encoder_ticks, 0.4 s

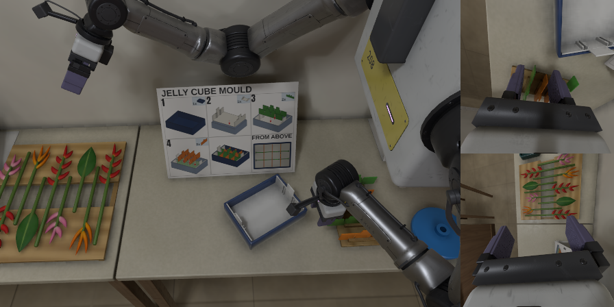R joints 43 11 -16 90 26 -90 14, 675 -175 461, 57 24 -78, 17 -97 -17, 94. L joints -22 9 -57 110 -13 -90 67, 92 -8 115, 0 0 -100, 19 -98 0, 44. Torso joints 636. Base. Camera 320 406 960, 2 -59 -81, -100 -1 -2
2533,2176,1864,3076,2343,1028,2207,94,1796,2153,1399,3302,1897,1021,2816,44,636,0,0,2048

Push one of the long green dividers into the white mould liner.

2534,2175,1864,3074,2343,1030,2207,94,1797,2155,1401,3304,1897,1021,2814,44,636,-93,-3,1983
